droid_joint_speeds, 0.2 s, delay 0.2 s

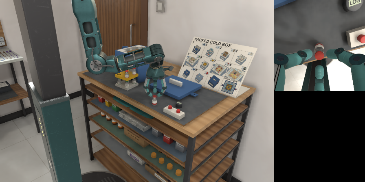R joints 33 -1 107 40 -98 105, 371 -103 941, 0 0 -100, -63 -78 0, 33, tips 0 -25 152, 21 12 152, -21 12 152. Torso joints 839. Base. Camera -265 -881 1438, 50 75 -44, 83 -56 0

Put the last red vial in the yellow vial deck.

[0.00, -0.01, -0.09, -0.01, 0.07, -0.06, 0.78, 0.000, 0.000, 0.000, 0.000, 0.000, 0.000, 0.000, 0.000, 0.000, 0.000, 0.000, 0.000, 0.00]
